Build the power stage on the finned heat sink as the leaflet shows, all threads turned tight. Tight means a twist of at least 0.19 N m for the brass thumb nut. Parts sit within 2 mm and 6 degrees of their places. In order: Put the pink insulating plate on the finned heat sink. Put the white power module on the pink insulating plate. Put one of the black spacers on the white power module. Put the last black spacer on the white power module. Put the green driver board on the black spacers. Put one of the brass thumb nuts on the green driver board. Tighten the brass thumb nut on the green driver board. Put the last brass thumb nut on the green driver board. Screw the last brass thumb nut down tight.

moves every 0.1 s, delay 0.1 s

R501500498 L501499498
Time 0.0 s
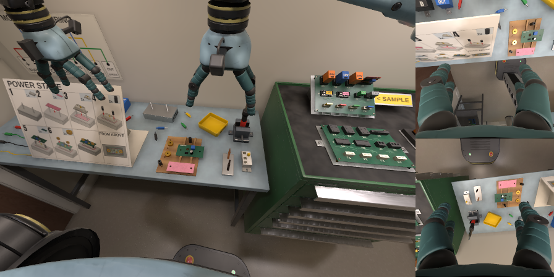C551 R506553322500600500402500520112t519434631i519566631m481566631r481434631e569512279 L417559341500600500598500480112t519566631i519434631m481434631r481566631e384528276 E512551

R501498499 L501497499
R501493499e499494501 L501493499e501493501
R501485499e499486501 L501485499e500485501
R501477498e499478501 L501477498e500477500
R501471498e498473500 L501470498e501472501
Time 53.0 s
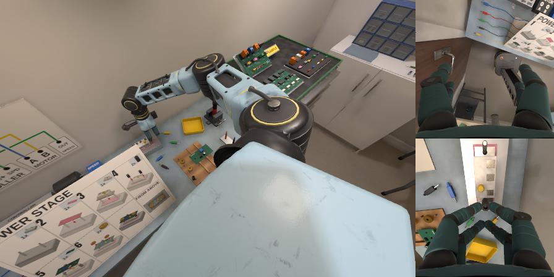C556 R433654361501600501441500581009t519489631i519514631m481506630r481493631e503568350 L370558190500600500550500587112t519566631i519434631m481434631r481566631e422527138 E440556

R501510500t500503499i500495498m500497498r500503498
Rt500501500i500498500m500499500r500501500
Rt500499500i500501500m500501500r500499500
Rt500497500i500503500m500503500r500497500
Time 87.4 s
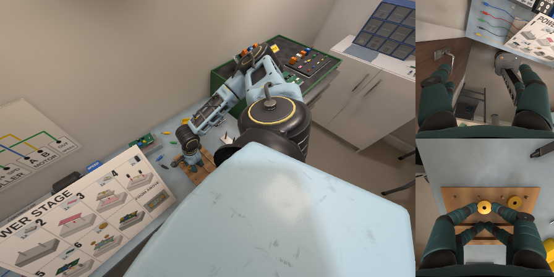C556 R481665328500600500432500573018t519482630i519517630m481506626r481493627e536563354 L370557190500600500550500587112t519566631i519434631m481434631r481566631e421527138 E440556

R465464521500477500500
R456465527500471500500
R450468530500467500500e471491505
R448471532500465500500e465492504
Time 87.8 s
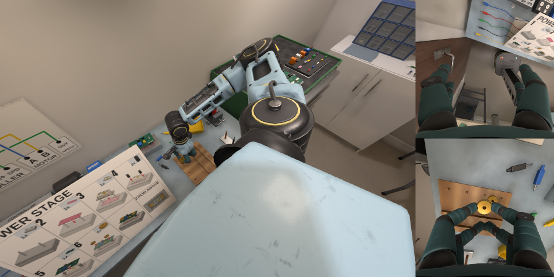C556 R472654335500600500417500556018t519482630i519517630m481506626r481493627e534560355 L370557190500600500550500587112t519566631i519434631m481434631r481566631e421527138 E440556

R446478533500463500500e458495502
R444486534500462501500e456497500
R443493535500462501500
R443497536500461501500
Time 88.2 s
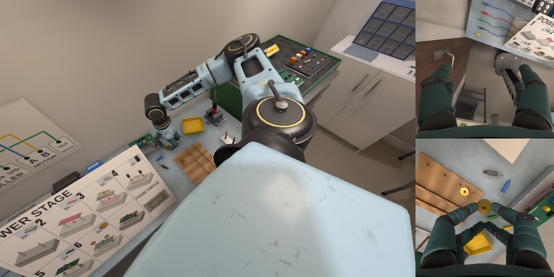C556 R454647345501600499402501520018t519482630i519517630m481506626r481493627e522558355 L370557190500600500550500587112t519566631i519434631m481434631r481566631e421527138 E440556

R443498536501461501500
R444499534501462501500
R451501530501466501500
R459503525501472501500
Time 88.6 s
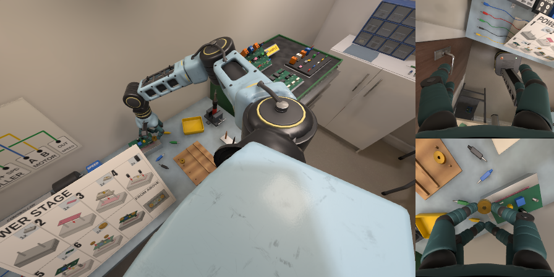C556 R436646357501600499403501477018t519482630i519517630m481506626r481493627e506560352 L370557190500600500550500587112t519566631i519434631m481434631r481566631e422526138 E440556

R472505517501480501500
R484506510501488501500
R494506505
R499505503
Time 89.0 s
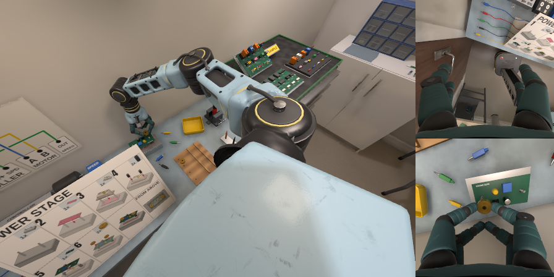C556 R425647363500600499412500453018t519482630i519517630m481506626r481493627e494563347 L370557190500600500550500587112t519566631i519434631m481434631r481566631e422527138 E440556

hold
hold
hold
hold
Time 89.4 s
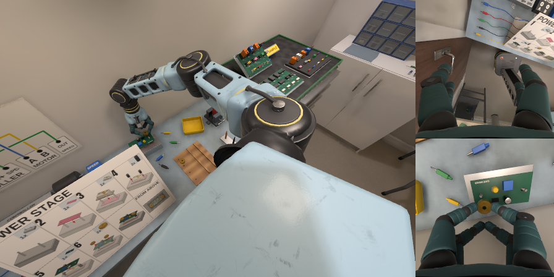C556 R424648364500600500413500452018t519482630i519517630m481506626r481493627e493564346 L370557190500600500550500587112t519566631i519434631m481434631r481566631e422527138 E440556

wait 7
R503499498
R506499496499499500500
R508499495498499499500
R509499494e503496502
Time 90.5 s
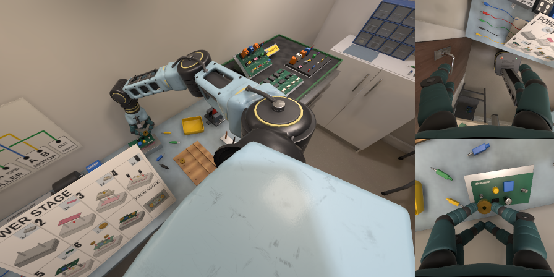C556 R424648364500600500413500451018t519482630i519517630m481506626r481493627e494564347 L370557190500600500550500587112t519566631i519434631m481434631r481566631e422526138 E440556

R508500495
hold
R503501499
R501503499t500509498i500484494r500503499
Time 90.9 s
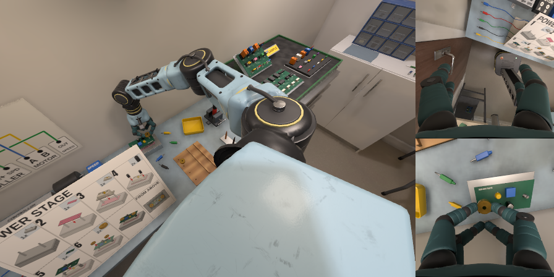C556 R427649362501600498413500451018t519482630i519517630m481506626r481493627e495564348 L370557190500600500550500587112t519566631i519434631m481434631r481566631e422527138 E440556

R501505499
R501507499
R501507500
R502507500
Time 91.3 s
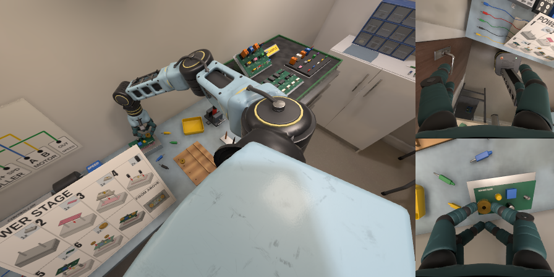C556 R427650362501600498413500451018t519482631i519516630m481507626r481493627e495564347 L370557190500600500550500587112t519566631i519434631m481434631r481566631e422527138 E440556

R502505500
R502504500
R501502500
hold
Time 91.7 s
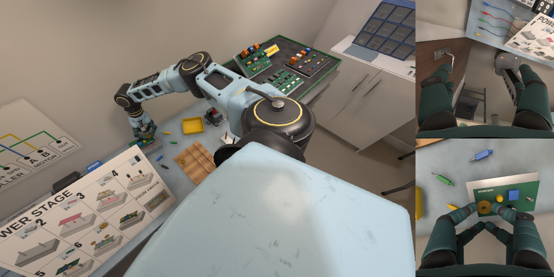C556 R427652362501600498413500451018t519482631i519516630m481507626r481493627e495565347 L370557190500600500550500587112t519566631i519434631m481434631r481566631e422527138 E440556

R501501500
hold
hold
R502501500500508500500
R504501501500518500500
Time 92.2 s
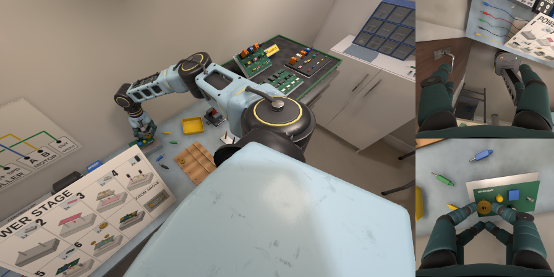C556 R427652362501600498413500451018t519482631i519516630m481507626r481493627e494566347 L370557190500600500550500587112t519566631i519434631m481434631r481566631e422527138 E440556

R506501502500532500500
R508501502500542501500
R510501501500549501500e508497506
R510501500500552500500
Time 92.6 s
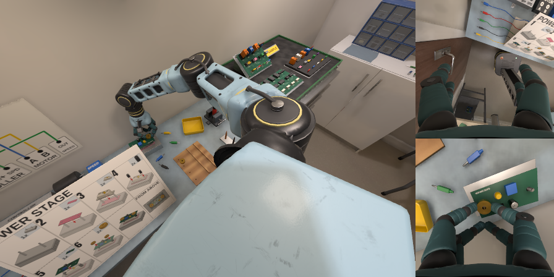C556 R428652363501600498403500477018t519482631i519516630m481507626r481493627e496566348 L370557190500600500550500587112t519566631i519434631m481434631r481566631e422527138 E440556

R510501499500554500500
R510501498500554500500
R510501496500554500500
R509501495500554500500
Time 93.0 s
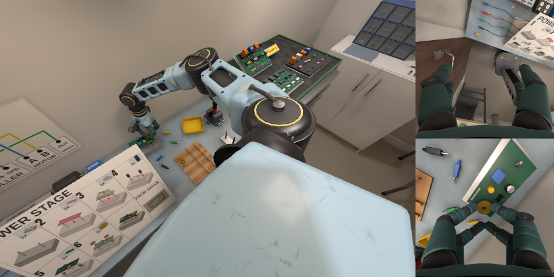C556 R430652363499600498406500534018t519482631i519516630m481507626r481493627e499564349 L370557190500600500550500587112t519566631i519434631m481434631r481566631e422526138 E440556

R508501494500554500500e507498503
R508501493500554500500e505496502
R506501492500554500500e504496502
R505501491500554500500e503497501
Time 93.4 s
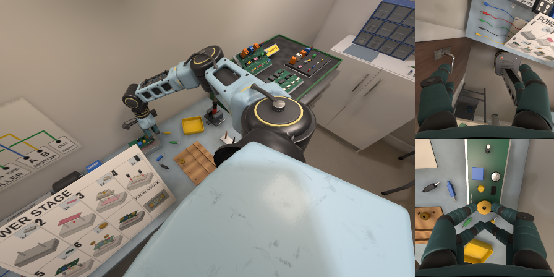C556 R433652361498600499441500580018t519482631i519517630m481507626r481493627e502563351 L370557190500600500550500587112t519566631i519434631m481434631r481566631e422527138 E440556

R504501491500554500500e502499501
R503501491500553500500e500499500
R502501492500546500500
R501501493500537500500t500507497i500488495r500502499
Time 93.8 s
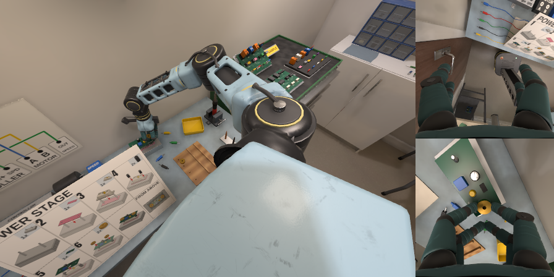C556 R434652358498600500495500600018t519482631i519517630m481507626r481493627e503563351 L370557190500600500550500587112t519566631i519434631m481434631r481566631e421527138 E440556

R501501495500524500500t500502500i500496499m500499500r500501500
Rt500499500i500501500m500501500r500499500
Rt500496500i500503500m500503500r500497500
Rt500496500i500503500m500504500r500496500
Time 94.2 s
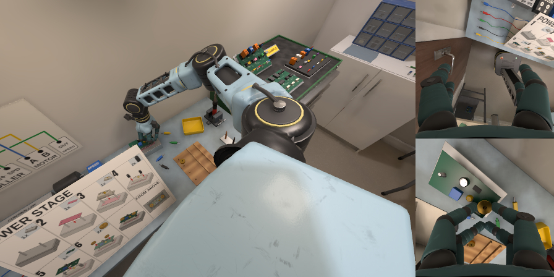C556 R434653357498600501528500596020t519482631i519518631m481507627r481493627e503563351 L370558190500600500550500587112t519566631i519434631m481434631r481566631e422527138 E440556

hold
Rt500499500
Rm500506502r500493502
Ri500501500m500508503r500491503
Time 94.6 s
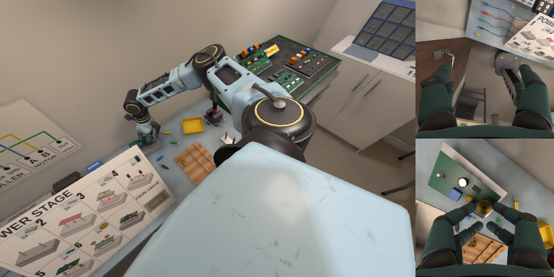C556 R434653357498600501529500596027t519478631i519521631m481511627r481489627e503563351 L370558190500600500550500587112t519566631i519434631m481434631r481566631e422527138 E440556

Rm500509503r500491503
Rm500507502r500493502
Rm500505501
Rm500503501
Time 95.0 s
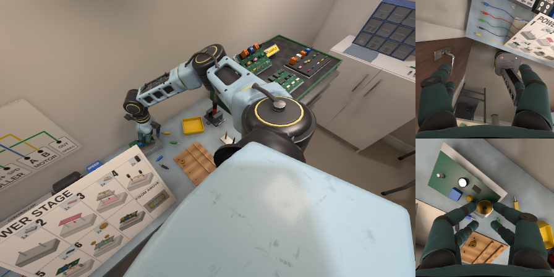C556 R434653357498600501529500596027t519478631i519522631m481519630r481480630e503563351 L370558190500600500550500587112t519566631i519434631m481434631r481566631e422527138 E440556

Rm500502501r500499501
Rr500499501
R501499500500500499500
R501496500499500495500
R500492500497500491500
R499488500496500489500
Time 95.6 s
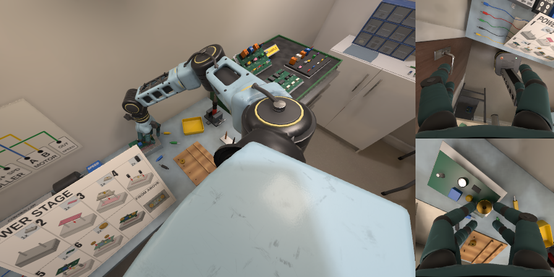C556 R434652357501600500529499596027t519478631i519522631m481522631r481478631e502563351 L370558190500600500550500587112t519566631i519434631m481434631r481566631e422527138 E440556

R499486500496498489500t500505500i500496500m500495500r500505500
R500488501498488491500t500509500
R501491503499474494500t500504500i500496500r500505500
R501495506500455497500t500504500i500496500m500495500r500505500
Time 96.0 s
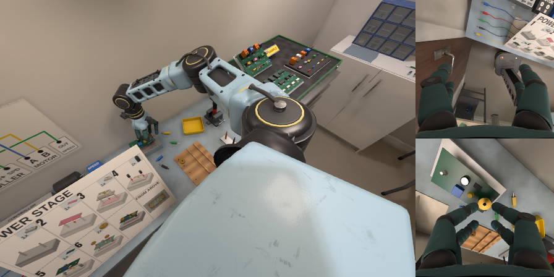C556 R434649357512599497522500597019t519484631i519519631m481518631r481482631e497563349 L370558190500600500550500587112t519566631i519434631m481434631r481566631e422527138 E440556

R501498508500439499500t500503500i500496500m500496500r500505500e496496499
R499499509500428500500i500496500m500496500e499495501
R497499509500423500500i500496499m500496499r500504499e499495501
R495499508500422500500t500508497i500486495m500486495r500514494e502496502
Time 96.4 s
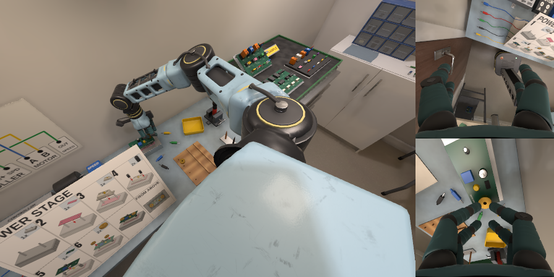C556 R433648360512599506458500591011t519487631i519515631m481514631r481486631e496561348 L370557190500600500550500587112t519566631i519434631m481434631r481566631e422527138 E440556

R493499507500422500500t500502499i500496499m500496499r500505498e503497502
R492500505500421500500t500507497i500490496m500490496r500511495e505498503
R491500503500421500500t500496502i500505503m500505503r500494503e507499503
R490500501500421500500m500505502e505499502
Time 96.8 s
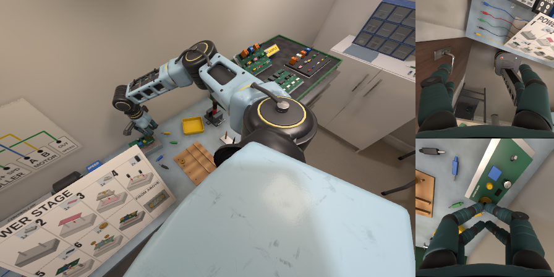C556 R430648362504599513404500527000t519492629i519507628m481507629r481494628e497560349 L370557190500600500550500587112t519566631i519434631m481434631r481566631e422527138 E440556

R490499499500421500500e505499502
R491499496500421500500e505500502
R493500493500421501500e507502503
R494499491500421501500i500501500e506502502
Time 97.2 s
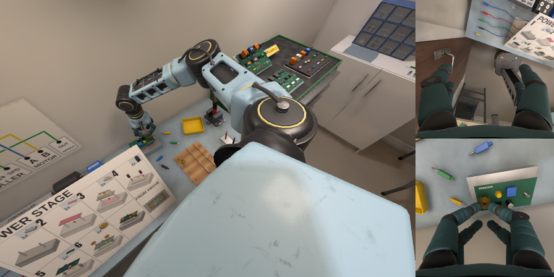C556 R427648361493599511418500443008t519488631i519512631m481512631r481488631e499560350 L370558190500600500550500587112t519566631i519434631m481434631r481566631e422527138 E440556

R496499491500423501500
R497499492500433501500
R499500493500447501500
R500503495500466501500
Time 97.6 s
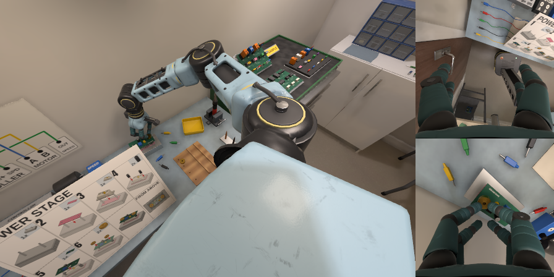C556 R425648359487599502484499401009t519488631i519512631m481512631r481488631e501560351 L370557190500600500550500587112t519566631i519434631m481434631r481566631e422527138 E440556

R501506497501484500500
R501505500501505500500
R501503503500523500500
R503502506500544500500e496497499
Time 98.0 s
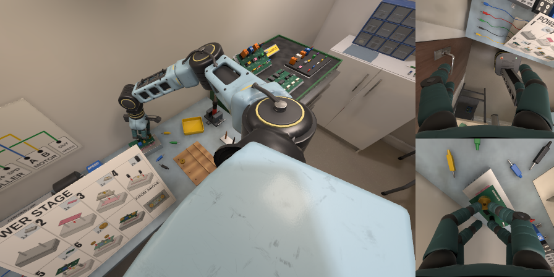C556 R424649358486599500500500400008t519488631i519512631m481512631r481488631e501562351 L370557190500600500550500587112t519566631i519434631m481434631r481566631e422527138 E440556

R505502508500561500500t500499500e495496499
R507502509500573500500e494496498
R509502508500578500500e492499497
R511502507500580500500e492501497
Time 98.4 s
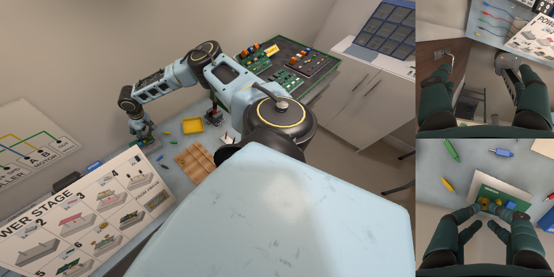C556 R425649361489599508440500420008t518488631i519512631m481512631r481488631e501561351 L370558190500600500550500587112t519566631i519434631m481434631r481566631e422527138 E440556

R512502505501580500500t501499501e491501496
R512501503501580500500e492502496
R513501501501580500500t501498501e489502495
R512502498501581500500e492504495
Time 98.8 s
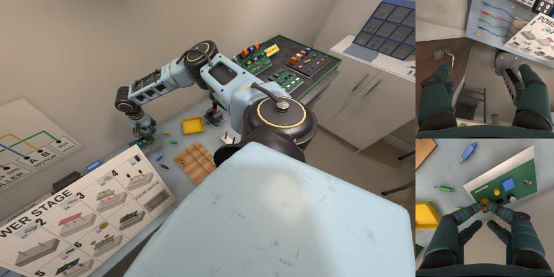C556 R429649362500599513400500494008t518488631i519513631m481512631r481488631e498560350 L370557190500600500550500587112t519566631i519434631m481434631r481566631e422527138 E440556

R512502496501581500500e491504495
R511502494501581500500e492505496
R509502492500580500500t500498501e493505496
R507502490500580500500e494506497
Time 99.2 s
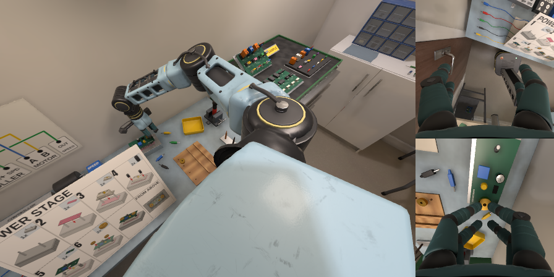C556 R432649361510599509432500574008t519488631i519512631m481512631r481488631e496561349 L370557190500600500550500587112t519566631i519434631m481434631r481566631e421527138 E440556

R505502489500580499500e495506496
R503502488500580499500e497505497
R501502488500580499500e499505499
R498502489500581499500t501497502e501504499
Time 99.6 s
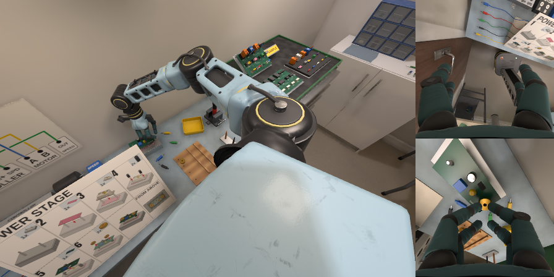C556 R433649357513599498513500599009t518488631i519513631m481512631r481488631e495563348 L370558190500600500550500587112t519566631i519434631m481434631r481566631e422527138 E440556

R496502490500579499500e503504500
R496502492500568499500i500500501e503503500
R496502495500554499500e503502500
R497499497500535500500t500496501
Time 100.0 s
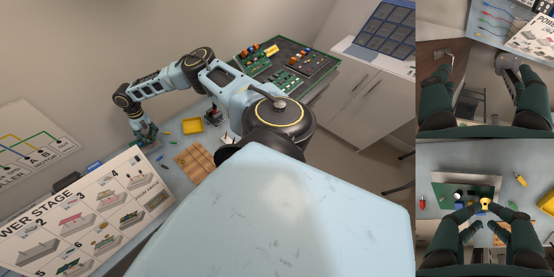C556 R431649354508599489581500559008t519488632i519513631m481512631r481488631e496563349 L370558190500600500550500587112t519566631i519434631m481434631r481566631e421527138 E440556

R499496499500517500500
R502496501499496500500
R504496502499478500500t500500499
R507498504500456500500t500502499i500500499
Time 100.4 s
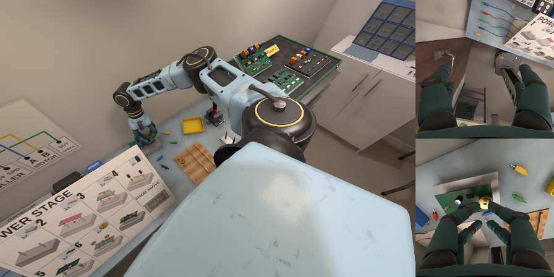C556 R431648354506599488589500545012t519485632i519513632m481512631r481488631e497563349 L370558190500600500550500587112t519566631i519434631m481434631r481566631e422527138 E440556

R508499505500439500500
R507499508500428500500e492498497
R505499510500424500500t500501500e493497498
R503499511500422500500e495495499
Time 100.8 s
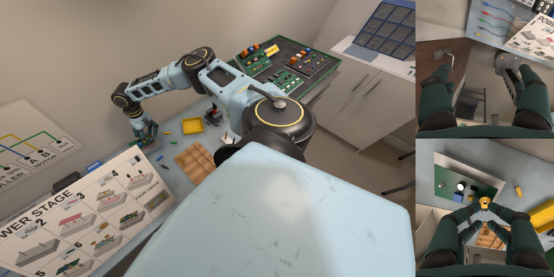C556 R433648356512599494543500590010t519487631i519513631m481512631r481488631e496563348 L370557190500600500550500587112t519566631i519434631m481434631r481566631e422527138 E440556

R502500511500421500500e497497500
R499499510500421500500e499496500
R498499509501421500500e500497501
R495499508501421500500e503497502
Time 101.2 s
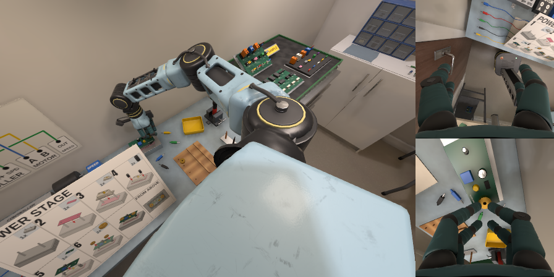C556 R433647360512599505459500591009t519487631i519513631m481512631r481488631e496561348 L370557190500600500550500587112t519566631i519434631m481434631r481566631e422527138 E440556

R493500507500421500500e504497502
R492500505500421500500e506498503
R491499503500421500500e506498503
R490499500500421500500e506499503
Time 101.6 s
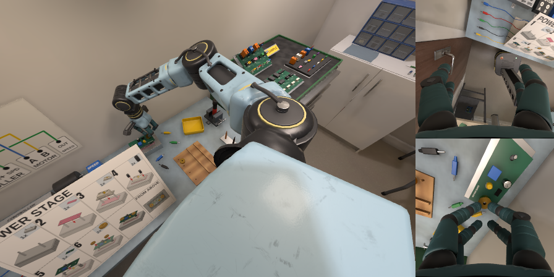C556 R430648362504599513404500527009t519487631i519513631m481512631r481488631e497560349 L370557190500600500550500587112t519566631i519434631m481434631r481566631e422527138 E440556

R490499498500421500500e505499502
R491500496500421500500
R492500494500421500500
R494500492500421501500
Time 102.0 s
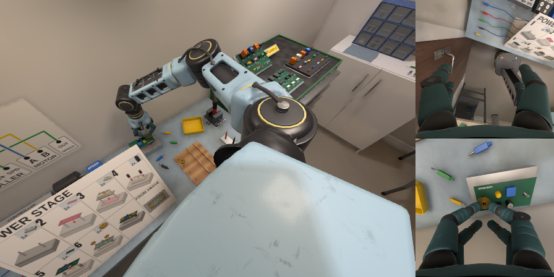C556 R427648361493599511418500443009t519487631i519513631m481512631r481488631e500560350 L370557190500600500550500587112t519566631i519434631m481434631r481566631e422527138 E440556

R496499491500423501500e504502501
R498499492500433501500
R499499493500446501500
R500500495500465500500
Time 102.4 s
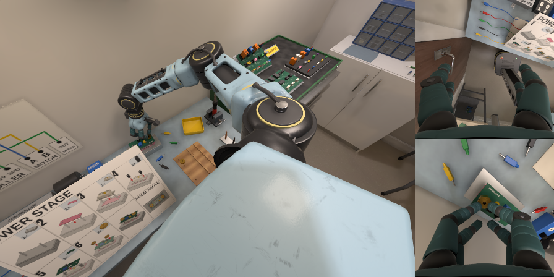C556 R425648359487599502484500401009t519487631i519513631m481512631r481488631e501561351 L370558190500600500550500587112t519566631i519434631m481434631r481566631e422527138 E440556

hold
hold
hold
hold
